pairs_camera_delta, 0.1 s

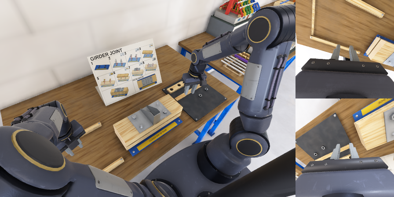R 227 -37 857, -3 66 75, -97 16 -18, 29. L -277 192 600, -3 65 76, 62 -58 52, 29. Base. Camera 760, 3 -65 -76

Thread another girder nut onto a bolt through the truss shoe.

R: position x=+34 y=-19 z=+19 rotation rx=+1.2 ry=-12.7 rz=-14.8 | L: position x=+0 y=+0 z=+0 rotation rx=+0.0 ry=-0.1 rz=+0.1
